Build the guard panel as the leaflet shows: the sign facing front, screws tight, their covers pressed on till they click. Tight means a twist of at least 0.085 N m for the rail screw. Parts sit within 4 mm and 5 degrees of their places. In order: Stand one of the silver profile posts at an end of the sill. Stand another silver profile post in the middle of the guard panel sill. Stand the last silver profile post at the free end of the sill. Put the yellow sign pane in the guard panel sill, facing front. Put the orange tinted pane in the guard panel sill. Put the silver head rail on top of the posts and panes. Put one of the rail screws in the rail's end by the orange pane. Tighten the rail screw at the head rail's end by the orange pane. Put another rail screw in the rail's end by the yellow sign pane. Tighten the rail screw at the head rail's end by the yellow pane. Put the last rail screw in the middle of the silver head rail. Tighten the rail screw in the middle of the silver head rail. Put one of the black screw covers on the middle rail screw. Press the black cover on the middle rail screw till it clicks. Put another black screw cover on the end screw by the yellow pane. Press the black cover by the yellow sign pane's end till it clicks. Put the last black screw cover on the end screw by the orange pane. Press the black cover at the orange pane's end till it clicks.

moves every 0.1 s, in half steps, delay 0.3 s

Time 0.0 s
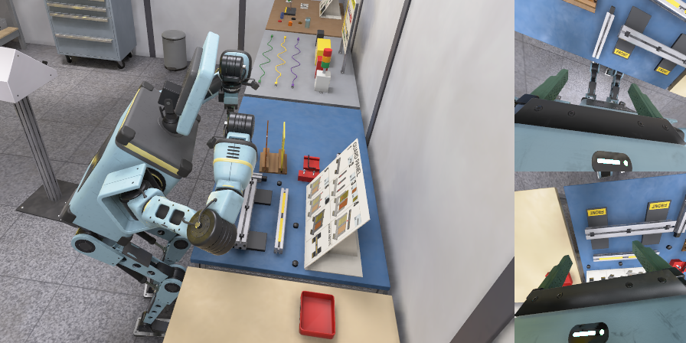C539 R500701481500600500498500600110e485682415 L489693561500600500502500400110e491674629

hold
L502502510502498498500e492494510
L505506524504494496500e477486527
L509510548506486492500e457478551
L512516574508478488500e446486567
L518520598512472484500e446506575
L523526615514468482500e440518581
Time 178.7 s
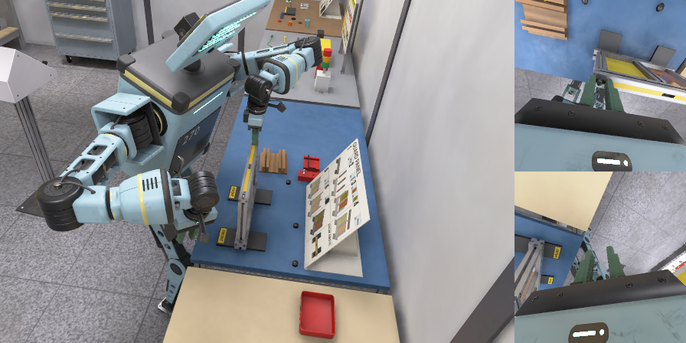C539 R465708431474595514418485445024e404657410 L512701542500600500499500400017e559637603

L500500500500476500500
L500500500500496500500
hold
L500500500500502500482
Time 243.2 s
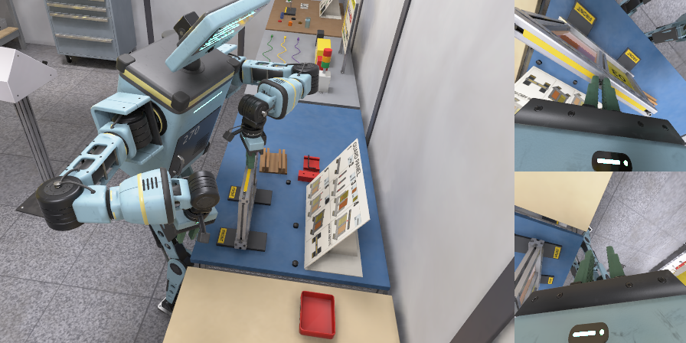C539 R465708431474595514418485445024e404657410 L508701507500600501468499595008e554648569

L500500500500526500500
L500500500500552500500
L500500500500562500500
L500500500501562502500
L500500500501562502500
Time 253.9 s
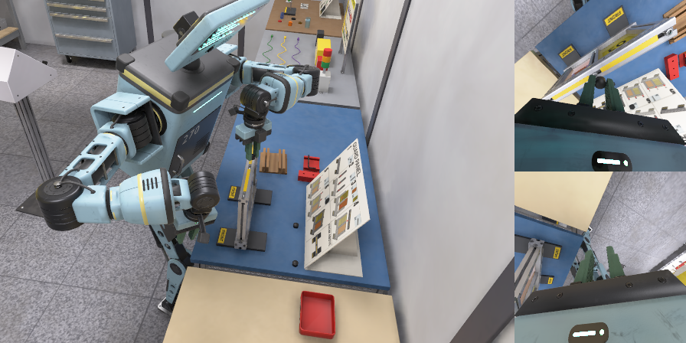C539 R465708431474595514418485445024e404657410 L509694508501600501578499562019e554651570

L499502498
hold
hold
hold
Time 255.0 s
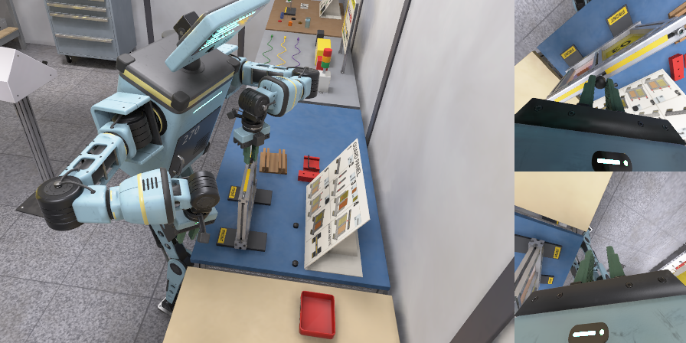C539 R465708431474595514418485445024e404657410 L508696507500600500578500562019e554652568

L500512500
L500508500
hold
hold
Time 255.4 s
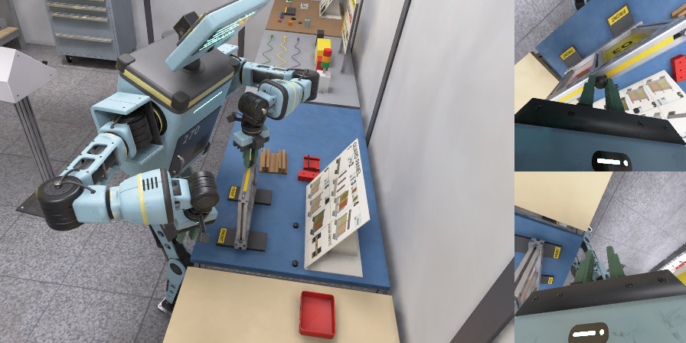C539 R465708431474595514418485445024e404657410 L508700507500600500578500562019e554654568

hold
L500500500500500500514
L500500500500500500509
hold
hold
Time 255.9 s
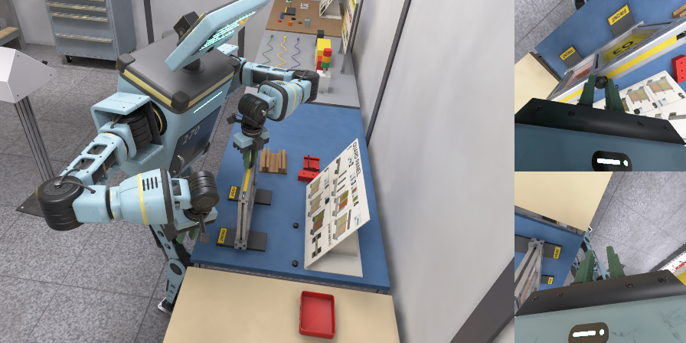C539 R465708431474595514418485445024e404657410 L508701507500600500578500562019e554655569

L500496500
L500488500
L500482500
L500482500
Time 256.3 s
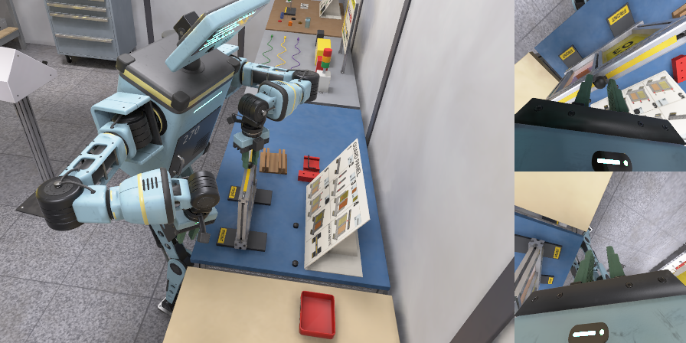C539 R465708431474595514418485445024e404657410 L508701507500600500578500562028e554655569

L500486500
hold
hold
L500500500500500500472
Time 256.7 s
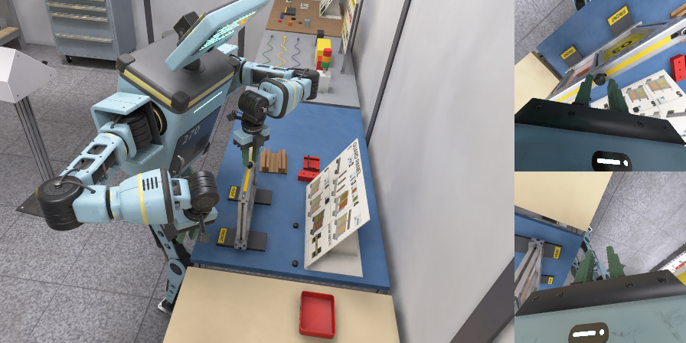C539 R465708431474595514418485445024e404657410 L508698507500600500578500562028e554653568

hold
hold
hold
hold
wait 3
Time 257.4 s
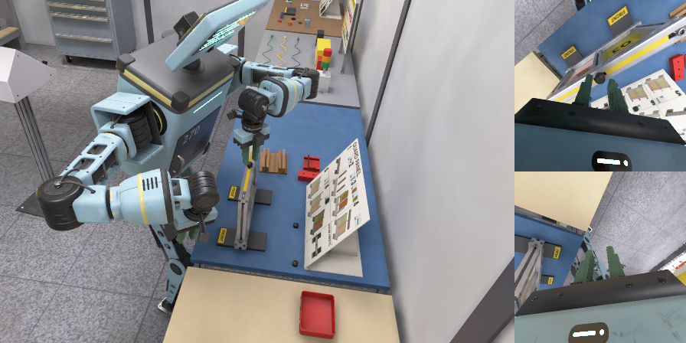C539 R465708431474595514418485445024e404657410 L508697507500600500578500562028e554653568

hold
L502504499
L502510499
L500512500
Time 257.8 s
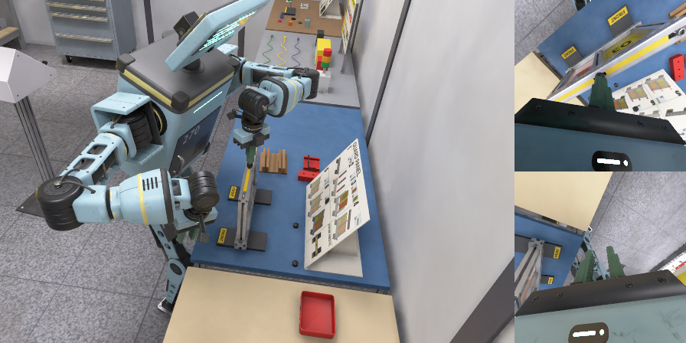C539 R465708431474595514418485445024e404657410 L508697507500600500578500562000e554653568

L500510500
L500514500
L500518500
hold
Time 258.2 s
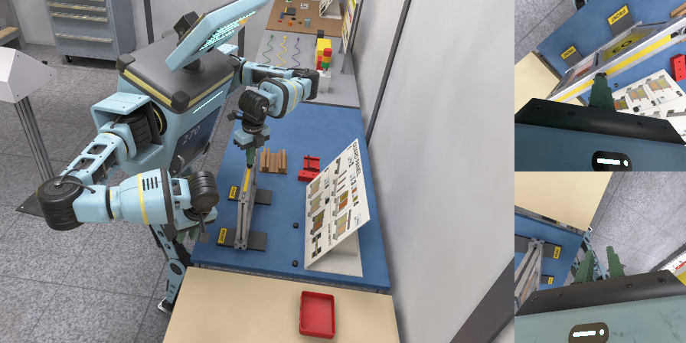C539 R465708431474595514418486445024e404657410 L508698507500600500578500562000e554653569

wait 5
L500510500
L500504500
L500496500
L500490500
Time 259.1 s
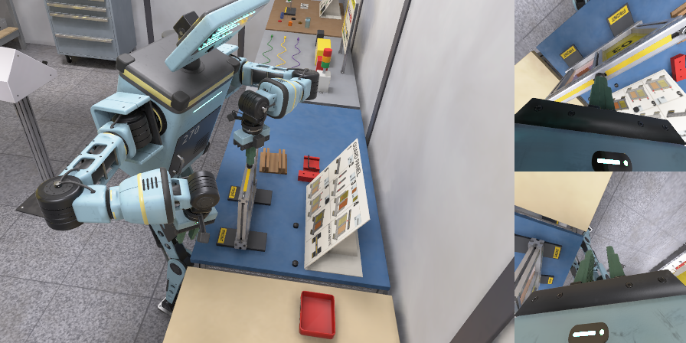C539 R464708431474595514418485445024e404657410 L508698507500600499578500562000e554654569

hold
hold
hold
L500492500
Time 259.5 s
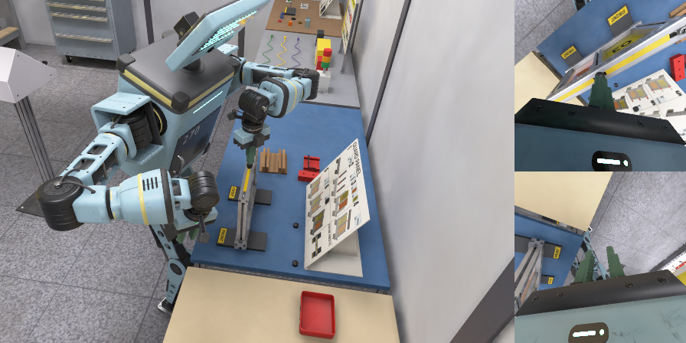C539 R465708431474595514418486445024e404657410 L508697507500600500578500562000e554653568

L500484500
L503476501500498500500
L509478500500494500514
L522496495500486500508e503490510
L537522492500480500507
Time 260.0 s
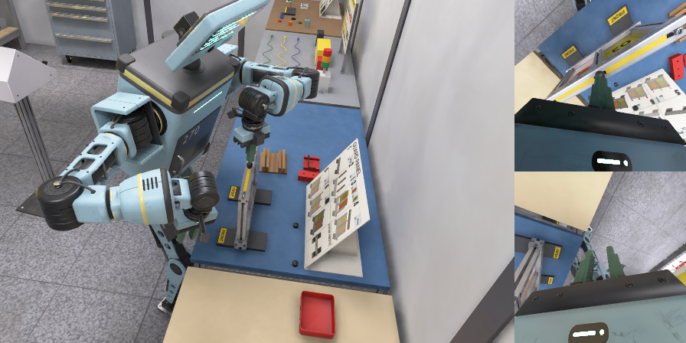C539 R465708431474595514418486445024e404657410 L508695507500600500578500562000e554652568

L552554491500470500500
L563582487501462502515
L571600485501458502500
L576606485500456500508
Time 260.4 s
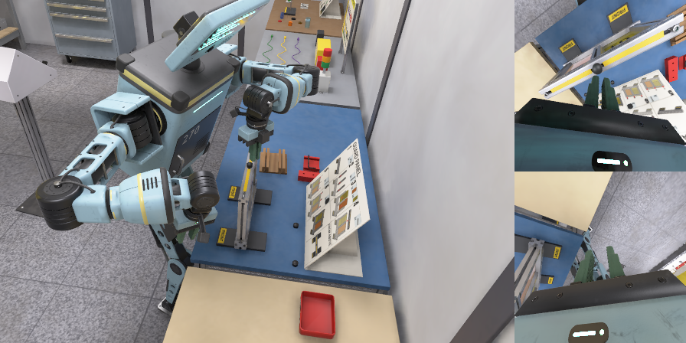C539 R465708431474595514418486445024e404657410 L513694506500600500572500569006e554651570

L574606486499456498500e504550516
L574606486499458498509
L576606485499458498500
L574606486500456500506
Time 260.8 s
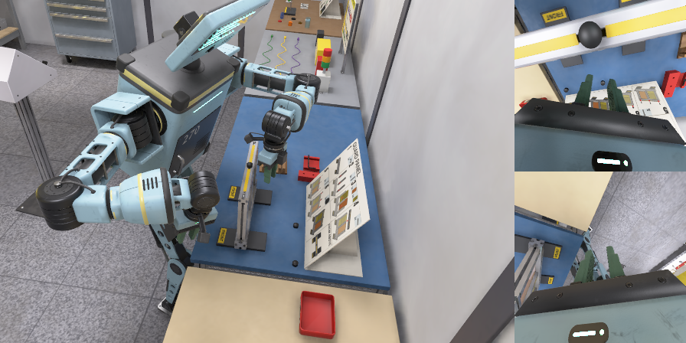C539 R465708431474595514418485445024e404657410 L528714503499600501548500588029e557663575

L565592486500460500500
L554578487499468498500
L538554491499478498500
L522530495497488499500
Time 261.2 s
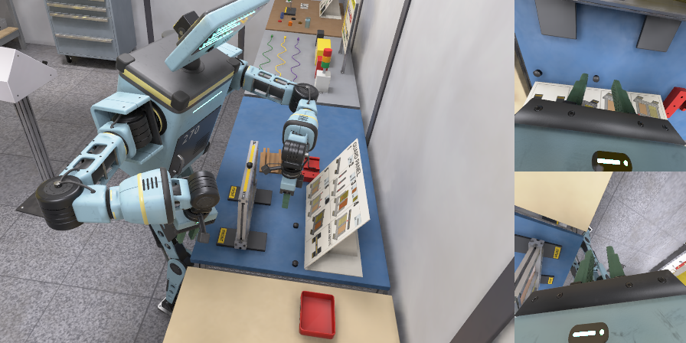C539 R465708431474595514418485445024e404657410 L544737500499600501517499598044e556674576

L512514496499494498500
L505508497500496500505
hold
L500502500
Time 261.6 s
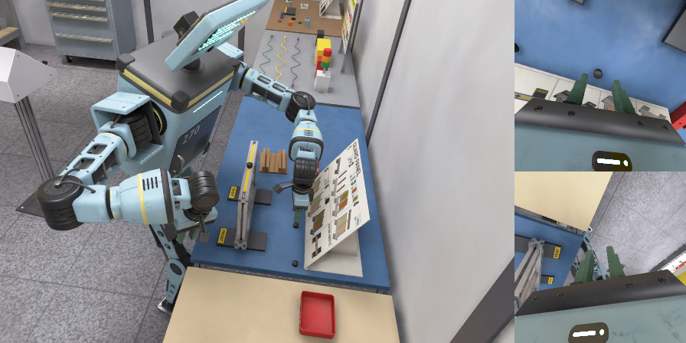C539 R465708431474595514418485445024e404657410 L552750499499600500500500600044e554681575

L500502500500500500497
hold
hold
L500500500500500500507
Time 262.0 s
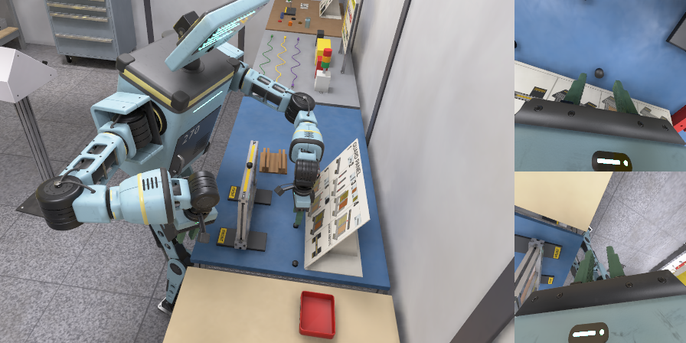C539 R465708431474595514418486445024e404657410 L553751498499600500498500600049e554681574

hold
hold
hold
hold
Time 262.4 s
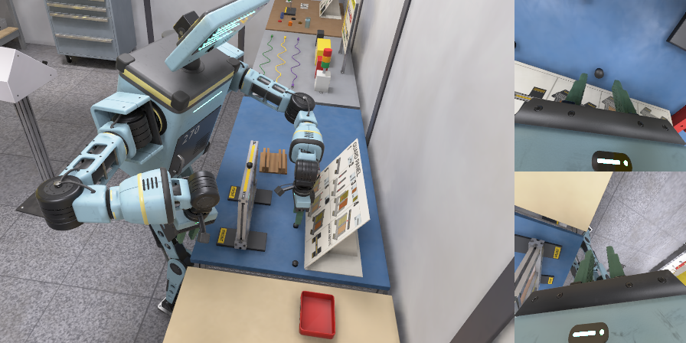C539 R465708431474595514418485445024e404657410 L553751498499600501498499600046e553682574

L502510499499500498500
L501522497e498504496
L499536498
L501542497
L502536499
L502524499
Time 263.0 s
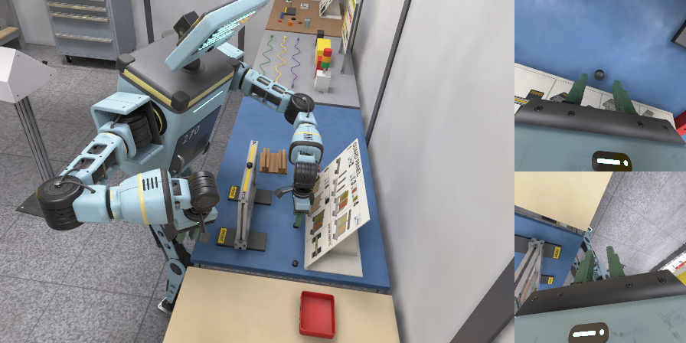C539 R465708431474595514418485445024e404657410 L553754498500600500498500600046e553682574

L500512500
hold
hold
L500500500500500500460
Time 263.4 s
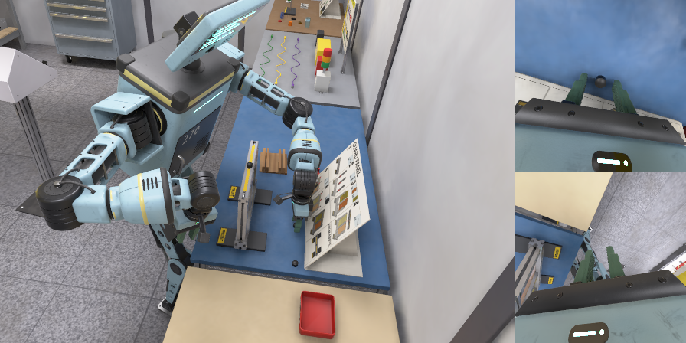C539 R465708431474595514418485445024e404657410 L553761498500600500498500600046e552686572

L500500500500500500460
L500500500500500500460
L500500500500500500471
hold
hold
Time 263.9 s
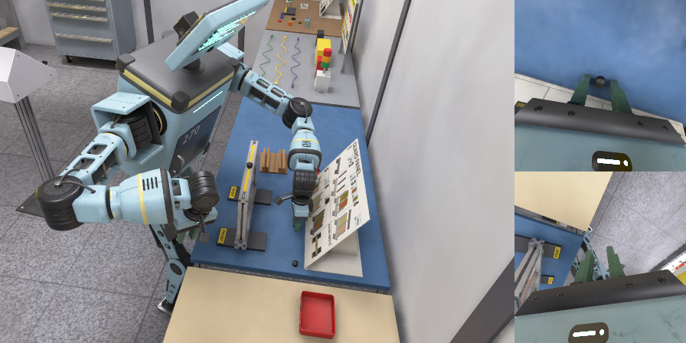C539 R465708431474595514418485445024e404657410 L553761498500600500498500600029e552686572

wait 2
L500492500
L500484500
L498468501
L497454504
L493432508
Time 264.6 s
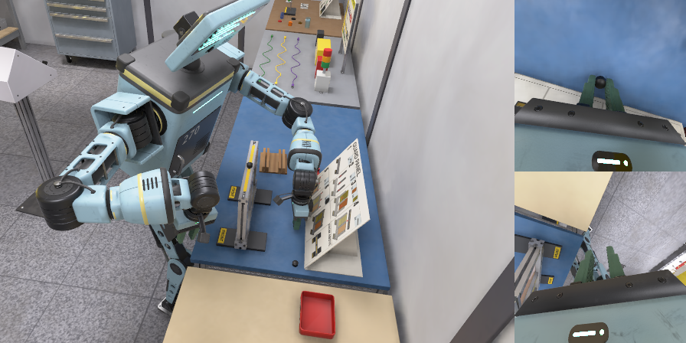C539 R465708431474595514418485445024e404657410 L553761498500600500498500600019e552686573

L489416513500502500500e520452521
L482400518500504500500
L478392523500504500500
L476386524501504502500
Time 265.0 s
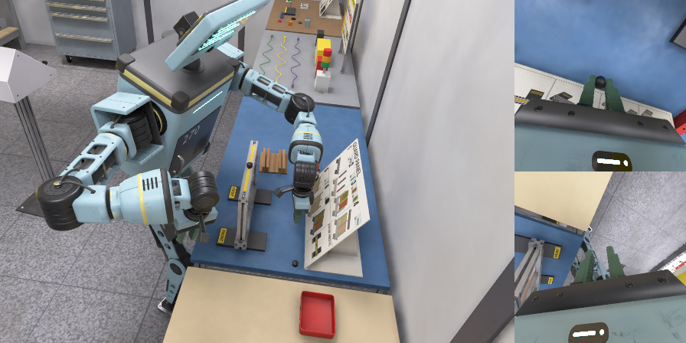C539 R465708431474595514418485445024e404657410 L553751499500600500498500600019e554681575

L475386526501504502500
L475384526501504502500e509438518
L475386526501504502500e507434517
L470394529500506500500
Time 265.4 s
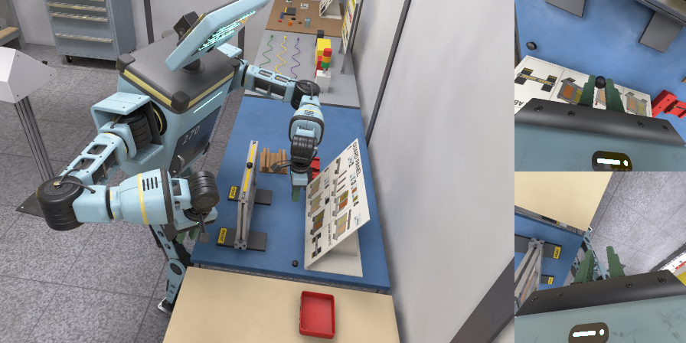C539 R465708431474595514418486445024e404657410 L548728503501600499501501600019e558669580

L463406537
L453428549503504501500
L444452561503504501500
L430474573501504502500
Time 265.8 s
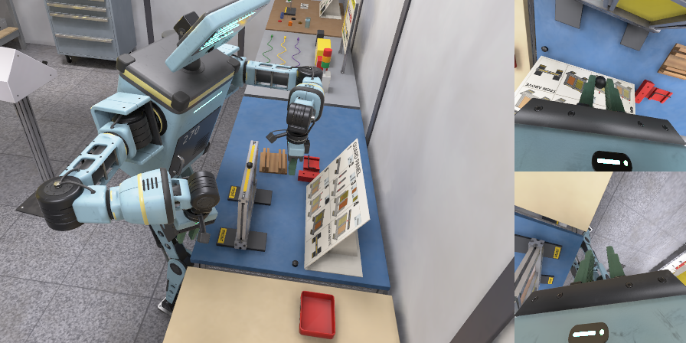C539 R465708431474595514418486445024e404657410 L543703509501600499504501600019e560656585

L423490581501504502500e504486547
L422502584501504502500
L425506577501504502500
L439514564501504502500
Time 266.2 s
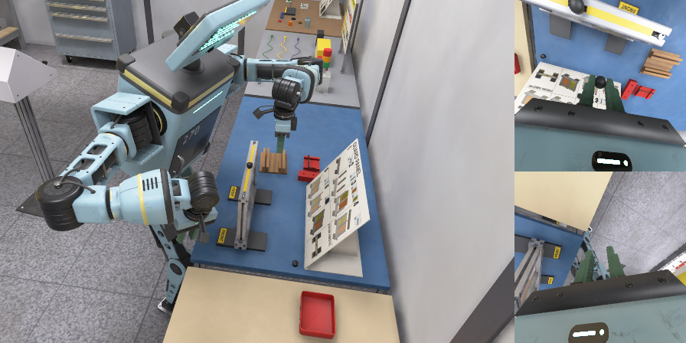C539 R465708431474595514418486445024e404657410 L531692522501600499507501600019e561651592

L456516546
L475514525
L489510510
L496508502
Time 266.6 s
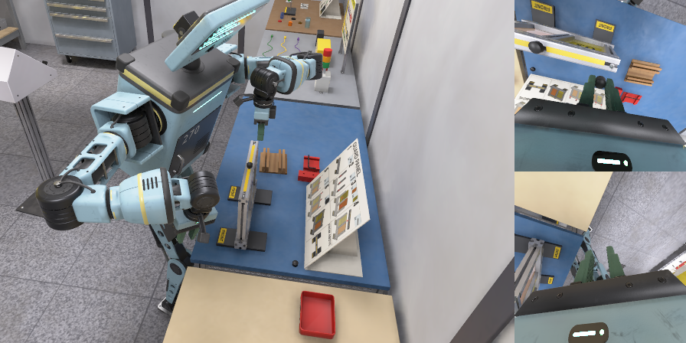C539 R465708431474595514418486445024e404657410 L515693538501600499510501599019e561650600

L498504501
L498502501500502500500
hold
hold
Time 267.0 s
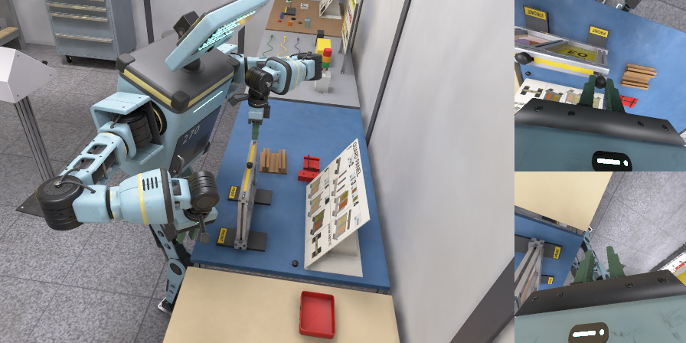C539 R465708431474595514418485445024e404657410 L512695542500600499510501599019e561651601

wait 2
L500504500
L500510500
L500512500
L500514500
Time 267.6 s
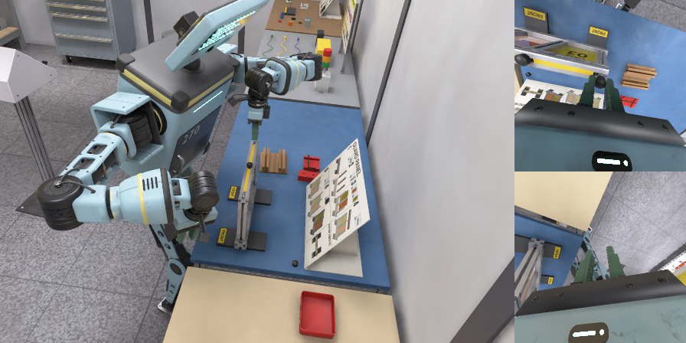C539 R465708431474595514418485445024e404657410 L512695542500600499511501599019e561651601

L500514500
L500514500
L500512500
L500508500
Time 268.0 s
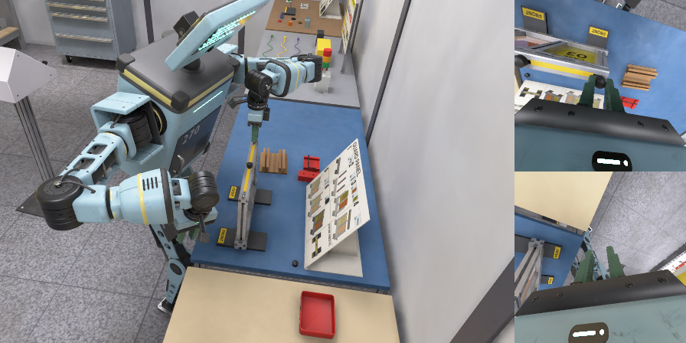C539 R465708431474595514418485445024e404657410 L512698542500600499511501599019e561653601

L500504500
hold
hold
hold
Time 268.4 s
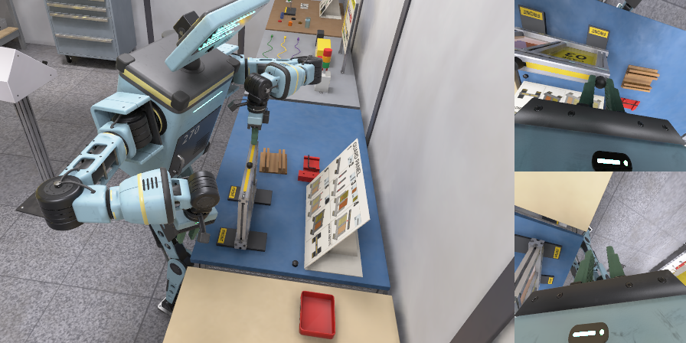C539 R465708431474595514418485445024e404657410 L512700542500600499511501599019e562654601

L501500502500500500515
L501500502500500500509
L500500500
hold
L500496500
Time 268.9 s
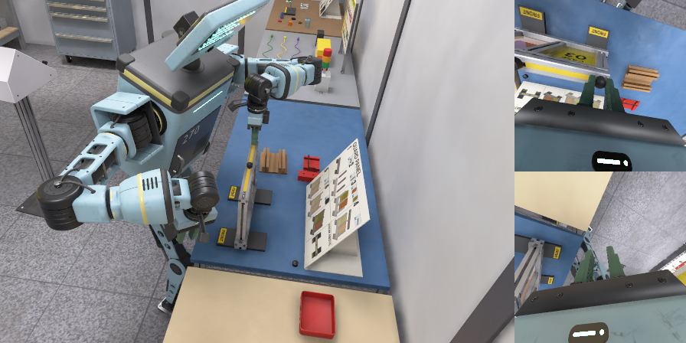C539 R465708431474595514418486445024e404657410 L512700542500600499511501599023e562655601

L500488500
L503482501
L503480501
L500484500
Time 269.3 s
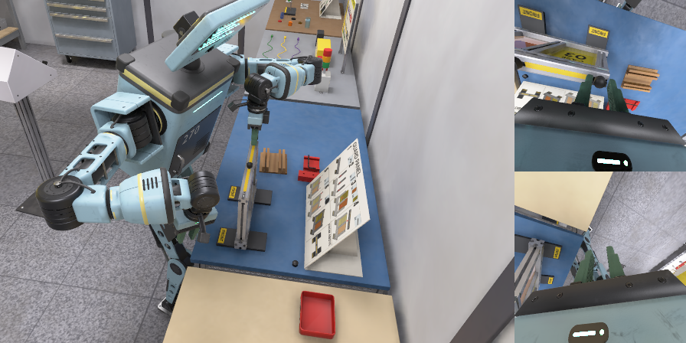C539 R465708431474595514418485445024e404657410 L512700542500600499511501599028e562654601

L500492500
hold
hold
L500500500500500500472
